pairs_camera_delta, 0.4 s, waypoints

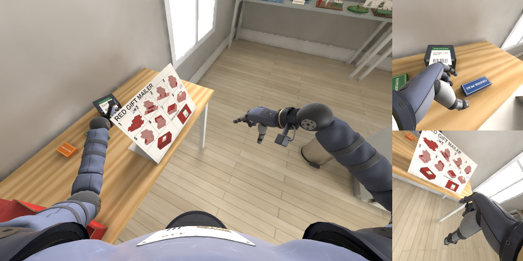R 196 0 570, -10 48 87, -70 -66 29, 71, tips 15 -12 123, 15 105 124, 7 43 74, -10 40 66, -21 40 59. L -384 -87 823, 43 1 90, 76 53 -37, 51, tips 15 -2 124, 15 -92 125, 7 -44 75, -10 -40 67, -21 -39 59. Base. Head 0 55. Camera 1490, 0 -57 -82

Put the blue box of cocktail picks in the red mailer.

R: position x=+0 y=+0 z=+0 thumb thumb_x=+0 thumb_y=+0 thumb_z=+0 index index_x=+0 index_y=+1 index_z=+0 middle middle_x=+0 middle_y=+0 middle_z=+0 ring ring_x=+0 ring_y=+0 ring_z=+0 little little_x=+0 little_y=+0 little_z=+0 | L: position x=+26 y=-11 z=+57 rotation rx=-1.2 ry=+3.0 rz=+6.6 grip=-1 thumb thumb_x=+0 thumb_y=+0 thumb_z=+0 index index_x=+0 index_y=+0 index_z=+0 middle middle_x=+0 middle_y=+0 middle_z=+0 ring ring_x=+0 ring_y=+0 ring_z=+0 little little_x=+0 little_y=+0 little_z=+0 | base forward=+0 left=+0 turn_left=+0.0 | head pan=-0.1 tilt=+0.0
